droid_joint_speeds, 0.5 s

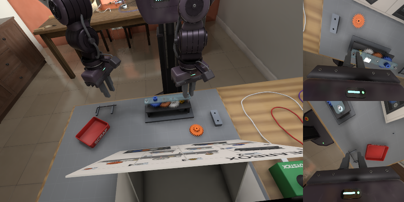R joints 113 55 -118 113 -77 8 74, 439 -255 151, 0 0 -100, 95 -31 0, 24. L joints 121 7 -134 105 -45 20 -158, 443 41 112, 0 0 -100, 32 -95 0, 14. Torso joints 731. Base. Camera 831 -26 523, -66 -13 -74, -3 99 -14

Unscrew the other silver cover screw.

[0.00, 0.00, 0.00, 0.00, 0.00, 0.00, 0.00, 0.78, -0.01, 0.00, 0.01, -0.01, -0.01, 0.00, 0.05, 1.00, 0.000, 0.000, 0.000, 0.000]
